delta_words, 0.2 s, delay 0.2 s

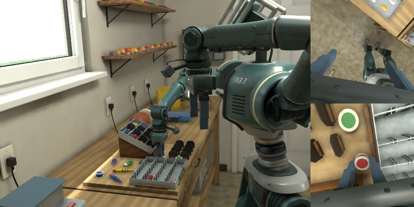R 0 561 1389, 0 100 0, -28 0 -96, 31. L 105 227 816, 0 100 0, -9 0 100, 110. Base. Camera 603, -1 22 98, 100 5 0

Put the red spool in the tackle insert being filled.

R right 2 up 33 near 5 close 31
